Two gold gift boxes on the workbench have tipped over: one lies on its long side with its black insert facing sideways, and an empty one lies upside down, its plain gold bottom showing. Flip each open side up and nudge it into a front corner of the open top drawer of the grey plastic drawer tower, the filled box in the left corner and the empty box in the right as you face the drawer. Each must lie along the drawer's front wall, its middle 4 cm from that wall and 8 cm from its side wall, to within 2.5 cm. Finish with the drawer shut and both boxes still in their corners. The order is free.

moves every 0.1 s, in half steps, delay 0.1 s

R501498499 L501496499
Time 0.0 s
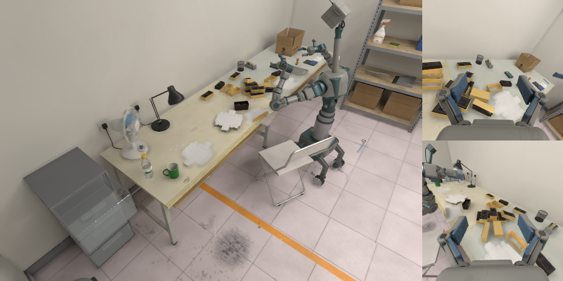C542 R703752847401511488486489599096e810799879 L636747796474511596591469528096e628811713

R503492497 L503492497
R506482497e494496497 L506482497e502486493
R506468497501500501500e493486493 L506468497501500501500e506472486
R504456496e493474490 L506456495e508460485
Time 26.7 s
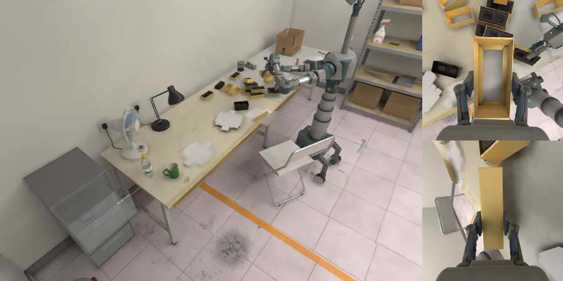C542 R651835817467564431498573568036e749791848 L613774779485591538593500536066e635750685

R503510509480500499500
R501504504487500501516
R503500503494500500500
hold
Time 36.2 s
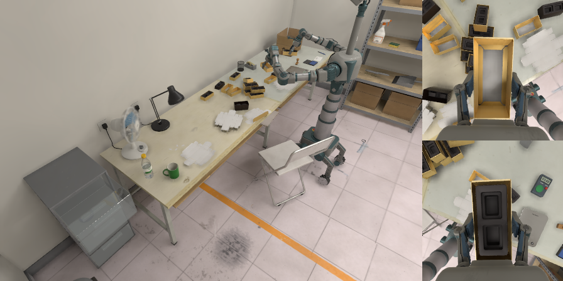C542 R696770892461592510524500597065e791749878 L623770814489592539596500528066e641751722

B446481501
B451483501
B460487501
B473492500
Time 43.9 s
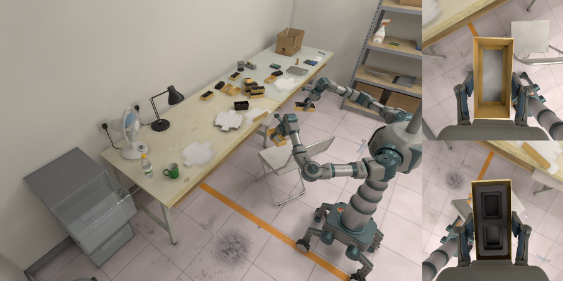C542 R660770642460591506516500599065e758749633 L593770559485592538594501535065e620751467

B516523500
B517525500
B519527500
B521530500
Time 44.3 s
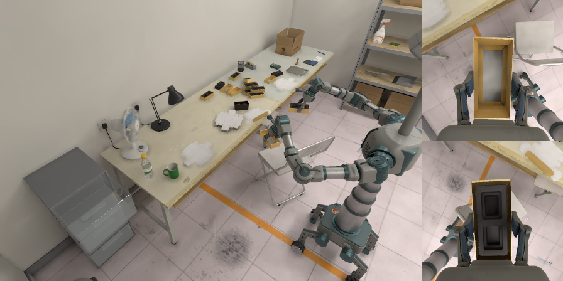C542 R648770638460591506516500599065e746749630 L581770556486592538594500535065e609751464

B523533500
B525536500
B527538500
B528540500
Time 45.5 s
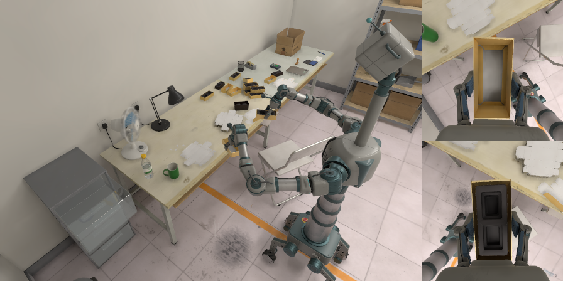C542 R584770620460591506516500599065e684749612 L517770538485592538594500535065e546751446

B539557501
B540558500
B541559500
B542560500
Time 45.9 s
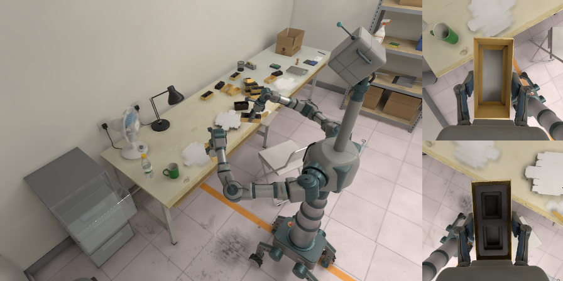C542 R554770612460591506516500599065e655749604 L487770529485592538594500535065e518751438

B542561500
B543562500
B544563500
B544563500
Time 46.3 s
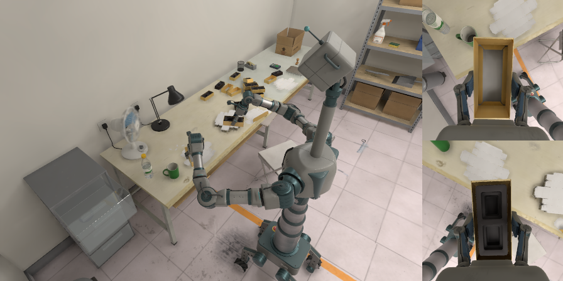C542 R523770603460591506516500599065e624749595 L457770520485592538594500535065e487751429

B544563500
B544563500
B544563500
B544563500
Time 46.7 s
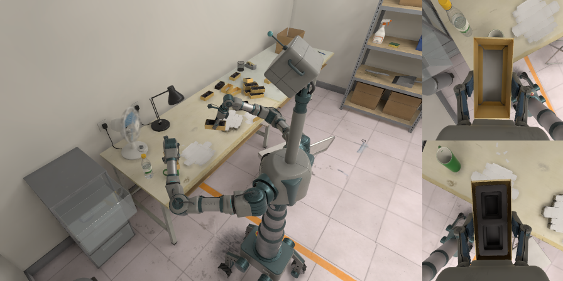C542 R491770594460591506516500599065e592749586 L424770511486592538594500535065e455751420

B544564500
B544564500
B544563500
B543562500
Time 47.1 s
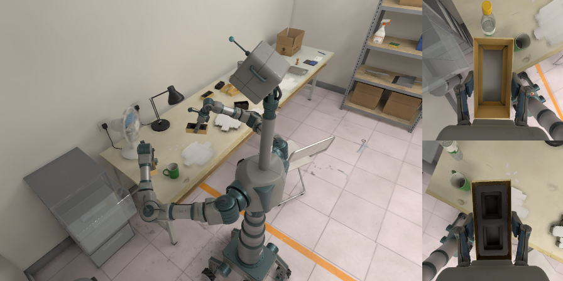C542 R463770586460591506516500599065e560749577 L396770503485592538594500535065e423751411

B543562501
B542560501
B541559500
B540559500
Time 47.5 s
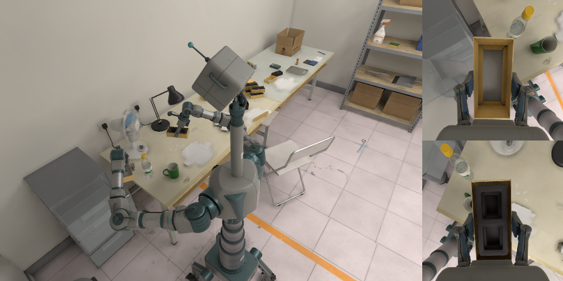C542 R428770576460591506516500599065e529749569 L361770493486592538594500535065e392751402

B540558500
B540556500
B538555500
B536553500
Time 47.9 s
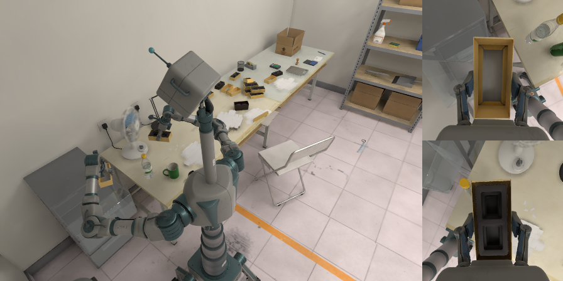C542 R399770568460591506516500599065e500749560 L332770485486592538594500535065e362751394

B536551500
B535549500
B533548500
B531546500
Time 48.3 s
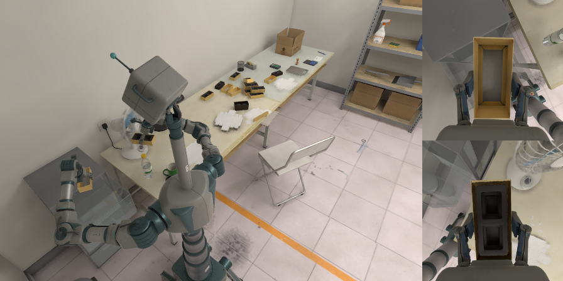C542 R373770560460591506516500599065e474749553 L307770478486592538594500535065e336751387

B530543500
B529541500
B527539500
B525537500
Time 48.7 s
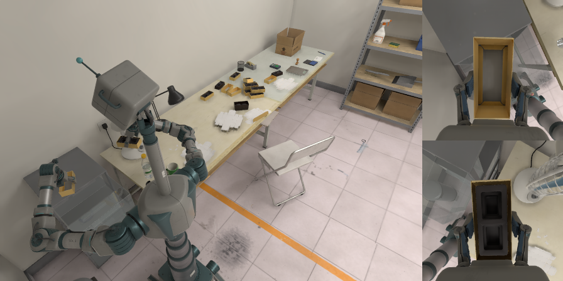C542 R352770554460591506516500599065e452749547 L285770471486591538594500535065e314751380

B524534500
B522532500
B520529500
B518526500
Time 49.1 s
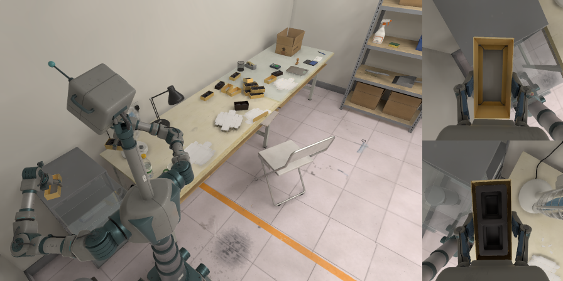C542 R335770549460591506516500599065e434749542 L268770466486592538594500535065e297751375

B517523500
B515521500
B512518500
B510515500
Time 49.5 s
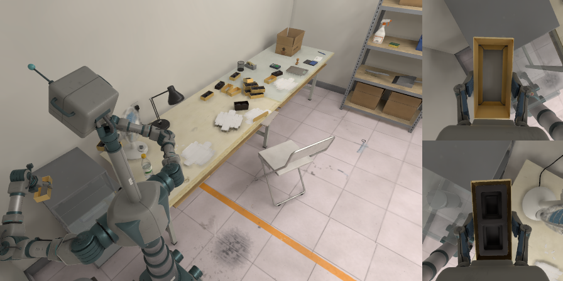C542 R323770546460591506516500599065e422749538 L257770463486592538594500535065e285751372

B509513501
B507510500
B504507500
B502503500
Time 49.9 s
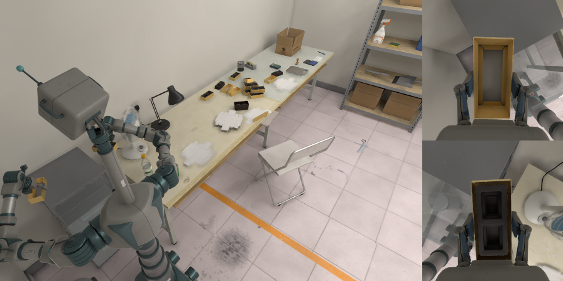C542 R317770544460591506516500599065e415749536 L251770461486591538594500535065e278751370

hold
hold
hold
hold
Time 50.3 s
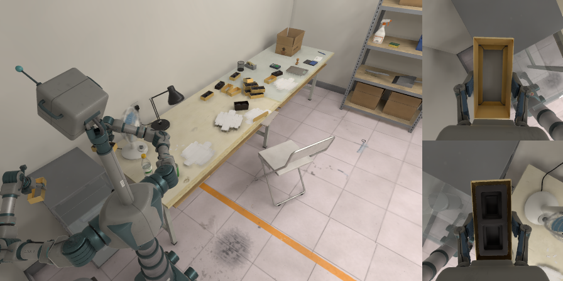C542 R317770544460591506516500599065e415749536 L251770461485591538594500535065e277751370

hold
hold
hold
hold
L513502502500504500500
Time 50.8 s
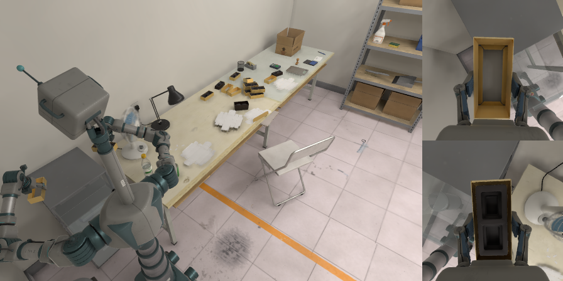C542 R317770544460591506516500599065e415749536 L251770462485592538594500535065e277751370

L524508505500510500500
L542518510500518500500
L559526513500526500500
L572532518500532500500
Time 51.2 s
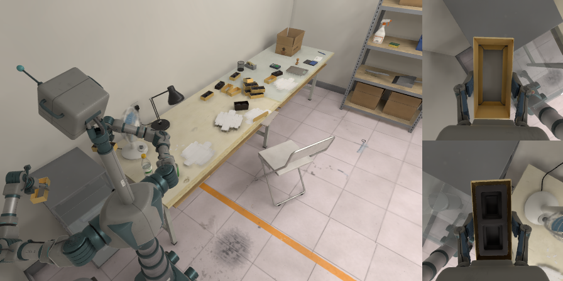C542 R317770544460591506516500599065e414749536 L254772463487592538595500531065e277753369

L577536521500534500500
L579536522501536499500
L580536521501536499500
L579536519500534500500
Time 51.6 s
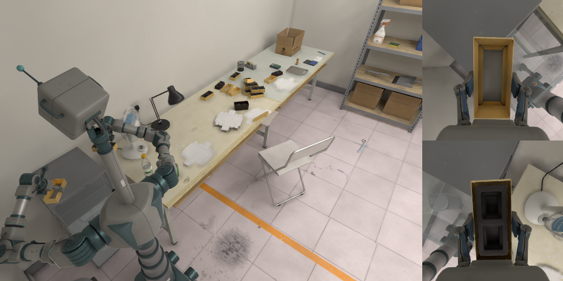C542 R317770544460591506516500599065e414749536 L271781468498592540600500504065e279758371

L579538519500536500500
L580536521501536499500
L579536519501534499500
L581536519500534500500
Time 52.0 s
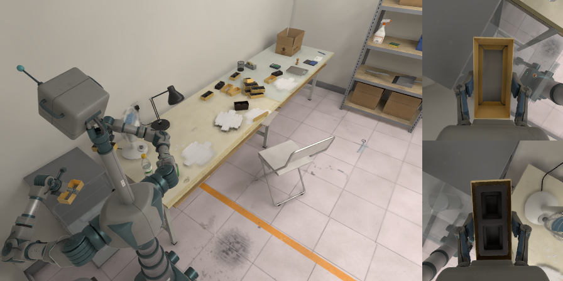C542 R317770544460591506516500599065e414749536 L287789473508591540598500478065e280763375

L581538519500534500500
L580538521499532499500
L583538521501530499500
L579536519501528499500
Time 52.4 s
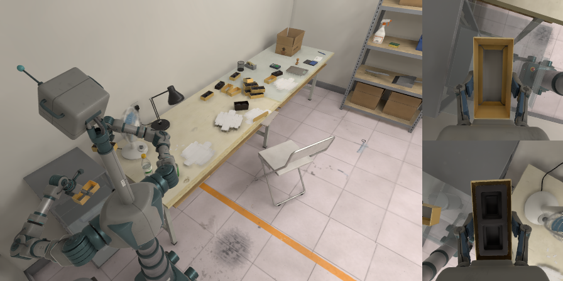C542 R317770544460591506516500599065e414749536 L304798477518592536589500455065e283768381

L567530516500524500500
L549522511500518500500
L534514507500512500500
L517504501
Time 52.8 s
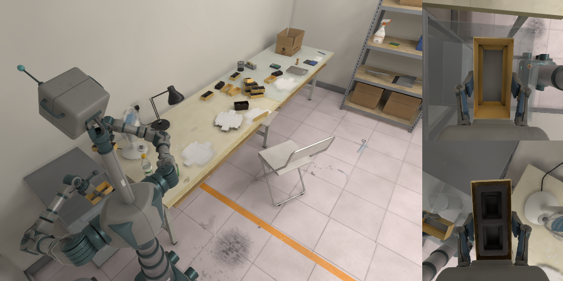C542 R318770545460591506516500599065e414749536 L319805482524592532580500439065e287772388

L506498497501502499500
hold
hold
hold
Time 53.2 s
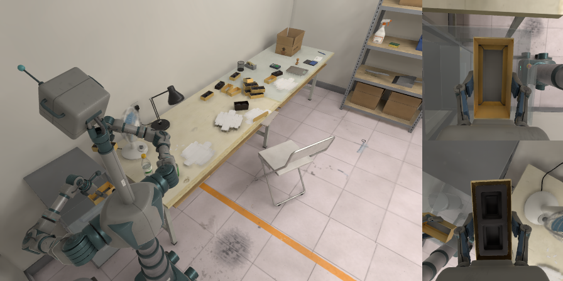C542 R318770545460591506516500599065e414749536 L321806482526591532578500437065e288773389

hold
hold
L497498497
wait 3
L503508500
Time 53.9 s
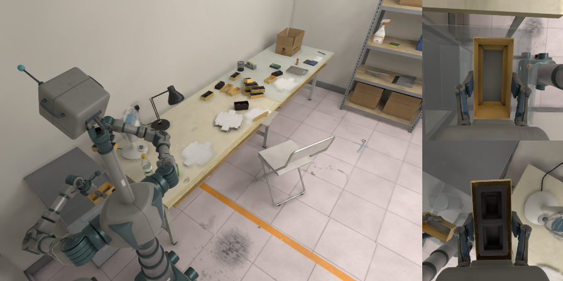C542 R318770545460591506516500599065e414749536 L320806482526591532578500437065e288773389

L504524502499500499500
L506548503497500497500
L508566506497500497500
L510582507497500497500
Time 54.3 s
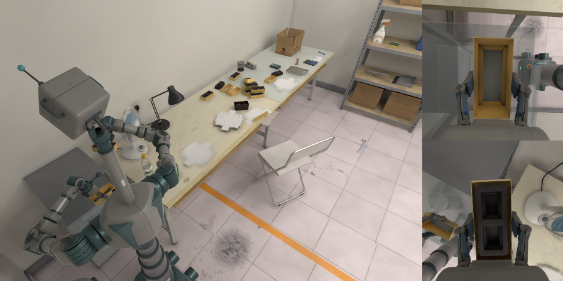C542 R318770545460591506516500599065e414749536 L321812483527591531578498437065e289776389

L511588509499500496500
L514592506497500494500
L517592503497500497500
L520592501497500497500
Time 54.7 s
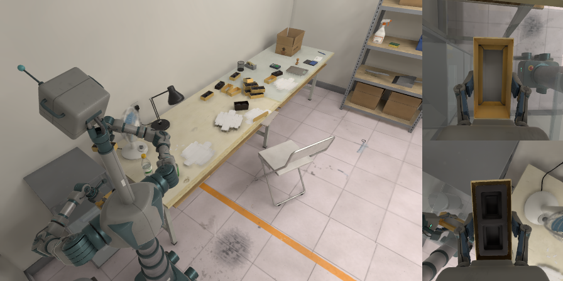C542 R318770545460591506516500599065e414749536 L323831485530591528578494437065e294783391

L520590501497498497500
L518582502
L514572500500500497500
L511558498
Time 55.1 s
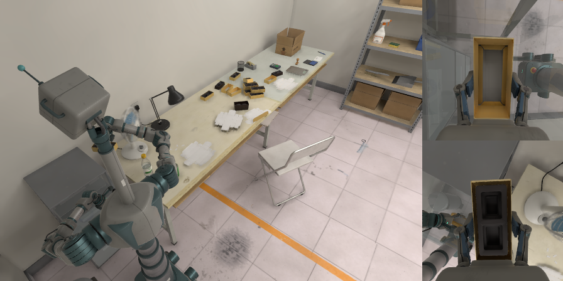C542 R318770545460591506516500599065e414749536 L327851486532591526578491438065e301791393

L509542497
L506530497
L503522497
L503514497
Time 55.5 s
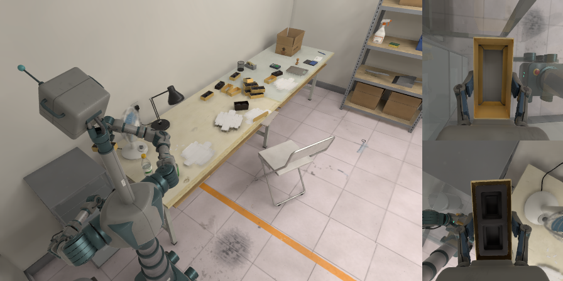C542 R318770545460591506516500599065e414749536 L329862486533591526577489437065e305795394

L503508497500500500515
L501504499
hold
hold
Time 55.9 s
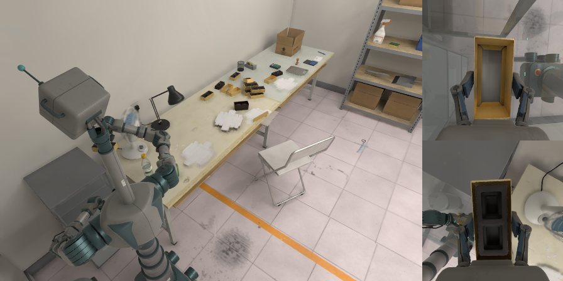C542 R318770545460591506516500599065e414749536 L329865486533591526577489437079e306796395

hold
hold
L500484497
L500472500500500500497
L497456506
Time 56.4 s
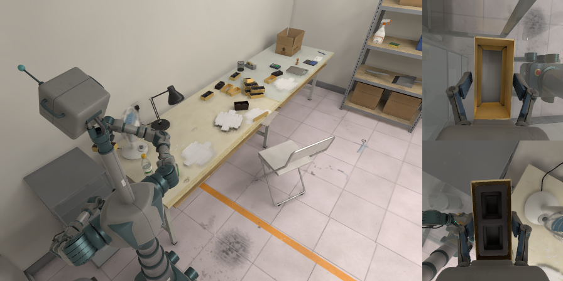C542 R318770545460591506516500599065e414749536 L329864486533591526577489437081e306795395

L493448510501500501477
L480450516504500504500
L467462526505500506460
L458482534504500504471
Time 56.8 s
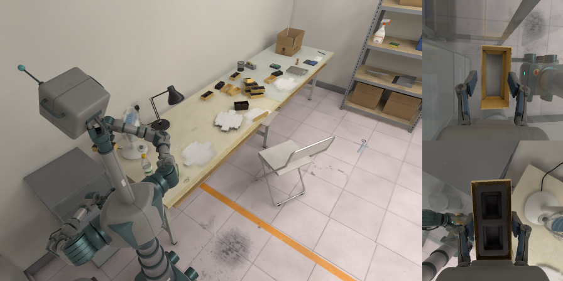C542 R318770545460591506516500599065e414749536 L327855489532591527578492437056e303792395

L455502537503500503468
L464522529
L477536516
L494540503
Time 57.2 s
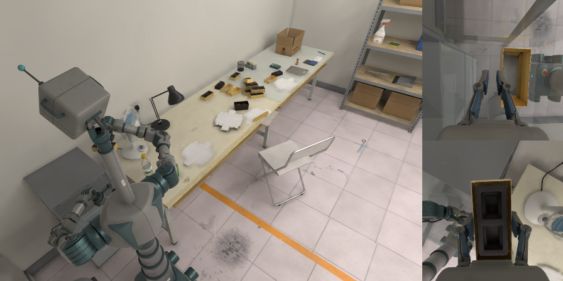C542 R318770545460591506516500599065e414749536 L318855496530591528577494437016e304789402

L506534492
L517520484
L523506478
L525500477
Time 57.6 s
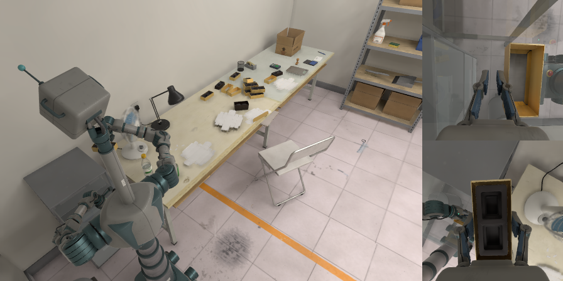C542 R318770545460591506516500599065e414749536 L319863496530591529578494437016e307791403

L523498478
L525496480
L522496479e503512486
L519496482
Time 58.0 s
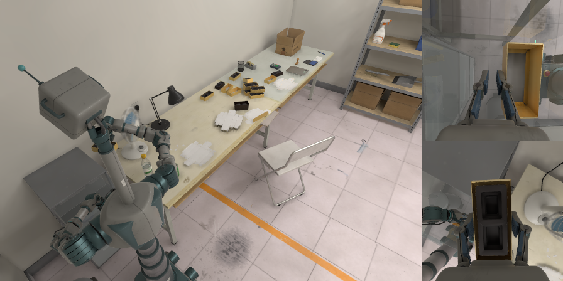C542 R318770545460591506516500599065e414749536 L324863492529591529578495437016e306793398

L513496488
hold
L502498496
hold
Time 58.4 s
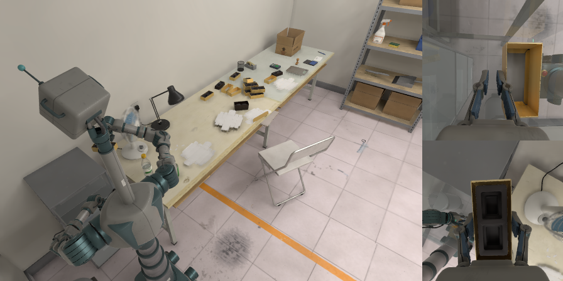C542 R318770545460591506516500599065e414749536 L327863489529591529578495437016e306795396

hold
L499490499
L496480501
L491464503
L487450504
